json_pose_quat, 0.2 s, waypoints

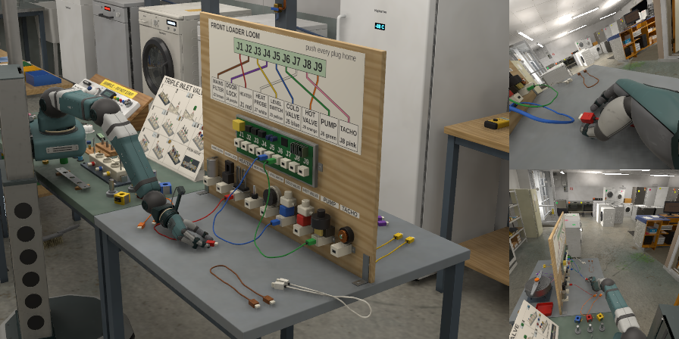R 406 -746 12, 80 -43 -42, -47 -88 0, 19, tips 15 23 124, 15 70 126, 6 44 74. Base. Camera -172 -2819 995, 31 89 -33, 94 -33 -1
{"arm": {"position": [0.406, -0.746, 0.012], "rotation": [0.131, 0.818, -0.203, 0.522], "gripper": 0.019, "thumb": [0.015, 0.023, 0.124], "index": [0.015, 0.070, 0.126], "middle": [0.006, 0.044, 0.074]}, "base": [0.000, 0.000, 0.000]}

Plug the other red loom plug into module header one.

{"arm": {"gripper": 0.007, "thumb": [0.015, 0.032, 0.125], "index": [0.015, 0.060, 0.126]}, "base": [0.000, 0.000, -0.001]}
